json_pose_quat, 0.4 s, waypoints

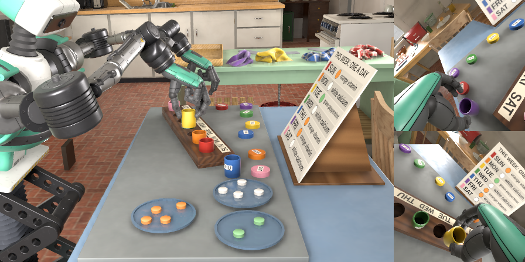R 522 -34 106, -1 0 -100, 98 18 -1, 27, tips 14 23 124, 24 66 126, 6 66 125, -10 42 56, -22 41 51. L 543 314 75, -1 0 -100, -100 9 1, 47, tips 15 -16 125, 23 -78 125, 6 -78 125, -10 -40 66, -22 -39 60. Base. Camera 592 -1100 434, -5 94 -33, 100 4 -3
{"right": {"position": [0.522, -0.034, 0.106], "rotation": [0.002, -0.641, -0.767, 0.004], "gripper": 0.027, "thumb": [0.014, 0.023, 0.124], "index": [0.024, 0.066, 0.126], "middle": [0.006, 0.066, 0.125], "ring": [-0.010, 0.042, 0.056], "little": [-0.022, 0.041, 0.051]}, "left": {"position": [0.543, 0.314, 0.075], "rotation": [0.003, 0.676, -0.737, -0.002], "gripper": 0.047, "thumb": [0.015, -0.016, 0.125], "index": [0.023, -0.078, 0.125], "middle": [0.006, -0.078, 0.125], "ring": [-0.010, -0.040, 0.066], "little": [-0.022, -0.039, 0.060]}, "base": [0.000, 0.000, 0.000]}

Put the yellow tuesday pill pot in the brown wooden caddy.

{"right": {"position": [0.532, -0.010, 0.084], "rotation": [0.001, -0.641, -0.768, -0.001], "gripper": 0.013, "thumb": [0.017, 0.045, 0.118], "index": [0.023, 0.053, 0.122], "middle": [0.006, 0.058, 0.122], "ring": [-0.010, 0.042, 0.057], "little": [-0.021, 0.041, 0.051]}, "left": {"position": [0.542, 0.315, 0.074], "thumb": [0.015, -0.015, 0.125], "little": [-0.021, -0.039, 0.060]}}
